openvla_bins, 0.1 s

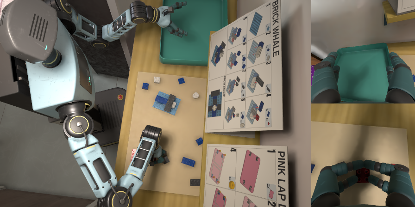R -14 286 1062, -1 71 70, -100 -1 1, 0, tips 19 -5 109, 19 8 109, -19 18 109, -19 -19 109. L 121 -384 982, 87 -6 49, 4 100 6, 112, tips 19 66 131, 19 -66 131, -19 -66 131, -19 66 131. Base. Camera 1147, -1 -23 -97

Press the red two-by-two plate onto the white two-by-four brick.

134 116 128 128 126 115 0 128 128 128 128 128 128 128 128 128 128 128 128 128 128 128 128 128 128 255 128 128 128 128 128 128 128 128 128 128 128 128 128 128 128
